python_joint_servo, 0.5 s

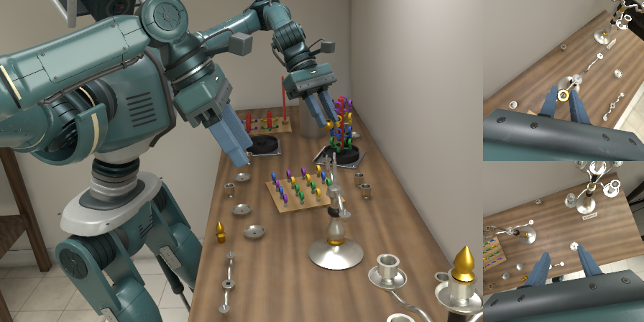R joints 134 65 -107 119 -78 82 37, 434 -254 1183, 41 12 -90, 27 -96 0, 52. L joints 116 53 -109 122 -97 53 37, 476 130 1091, 48 -35 -80, -59 -81 -1, 23. Torso joints 427. Base. Camera 684 -807 1439, -38 83 -41, 92 37 -10
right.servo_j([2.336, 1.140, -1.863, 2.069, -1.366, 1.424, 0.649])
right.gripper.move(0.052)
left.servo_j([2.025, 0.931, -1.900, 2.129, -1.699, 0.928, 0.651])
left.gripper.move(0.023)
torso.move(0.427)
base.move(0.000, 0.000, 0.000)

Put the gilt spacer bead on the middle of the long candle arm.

left.servo_j([1.988, 0.758, -1.854, 2.086, -1.732, 0.926, 0.745])
left.gripper.move(0.000)
